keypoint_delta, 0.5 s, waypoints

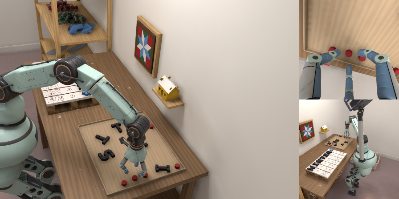R 29 1017 880, 0 100 1, 96 0 29, 50, tips 0 -33 146, 29 17 147, -29 17 146. Base. Camera 1077, 6 58 81, 100 -9 0

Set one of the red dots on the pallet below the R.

R505510493496499499505499501t500500500i500500500m500500500 B500500500
